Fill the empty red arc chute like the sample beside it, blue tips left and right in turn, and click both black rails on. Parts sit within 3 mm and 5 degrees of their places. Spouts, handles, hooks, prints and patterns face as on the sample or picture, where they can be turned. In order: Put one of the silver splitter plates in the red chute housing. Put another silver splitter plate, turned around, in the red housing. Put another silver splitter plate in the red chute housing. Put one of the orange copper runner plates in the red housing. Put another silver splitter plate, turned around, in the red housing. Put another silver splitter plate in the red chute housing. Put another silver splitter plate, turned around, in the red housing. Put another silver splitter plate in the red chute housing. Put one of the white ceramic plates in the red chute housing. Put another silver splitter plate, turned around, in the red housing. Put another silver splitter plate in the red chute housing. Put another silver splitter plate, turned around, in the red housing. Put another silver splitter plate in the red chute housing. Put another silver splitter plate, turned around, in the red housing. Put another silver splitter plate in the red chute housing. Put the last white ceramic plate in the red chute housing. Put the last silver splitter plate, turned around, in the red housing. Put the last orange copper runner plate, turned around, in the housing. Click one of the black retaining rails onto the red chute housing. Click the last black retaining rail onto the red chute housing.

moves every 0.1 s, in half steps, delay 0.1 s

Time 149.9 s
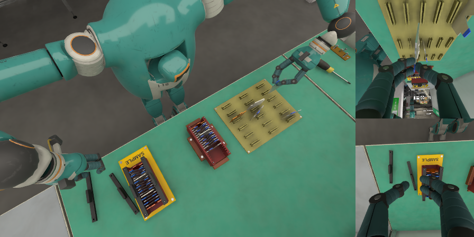C569 R434619255500600500585500553021t500480645i512518647m488518647e369573288 L599641341457585471535486407000t500507645i512494646m488494646e600572425

L422496424484592439500e508470412
L422502424492598443500e504468388
L422498424498602445500e493464373
L424498425505600448500e479466359
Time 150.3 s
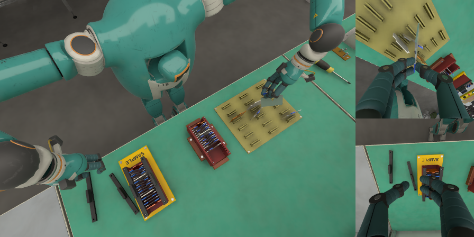C569 R434619254500600500585500552021t500480645i512518647m488518647e369573288 L583640325483597485456479413000t500507645i512494646m488494646e600564402

L422500424511602453500e462470348
L422500424521604458500
L422502424528602461500
L424502422536600464500
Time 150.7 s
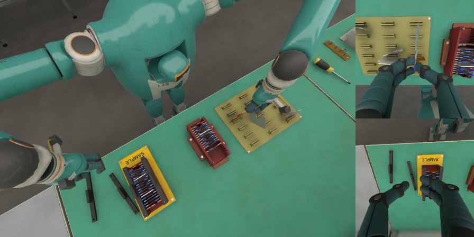C569 R434619254500600500585500553021t500480645i512518647m488518647e369573288 L567640308511599500405511471000t500507645i512494646m488494646e589560368

L422502424543600468500e389506357
L421502423549600473500e373518367
L421502423557598476500e362534381
L428504430558586482500
